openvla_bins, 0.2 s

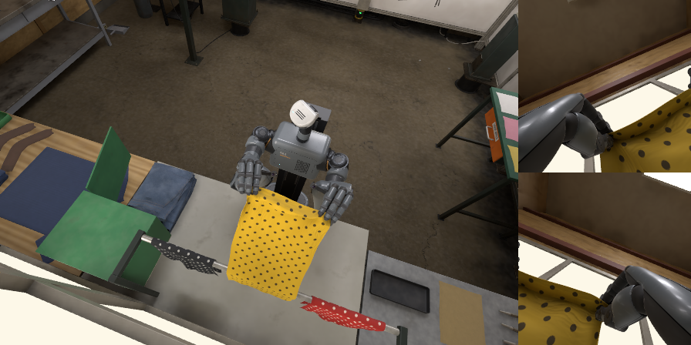R -17 49 694, -1 75 -67, 5 -67 -74, 0, tips 17 37 124, 24 49 125, 6 49 125, -13 47 121. L 170 107 672, -55 58 -59, -15 63 76, 0, tips 16 -38 123, 24 -50 125, 6 -49 125, -13 -48 121. Base. Camera 2290, 5 -51 -86

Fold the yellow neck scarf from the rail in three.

132 106 99 125 128 129 0 128 128 128 128 128 128 128 128 128 128 128 128 131 105 99 126 126 128 0 128 128 128 128 128 128 128 128 128 128 128 128 128 128 128
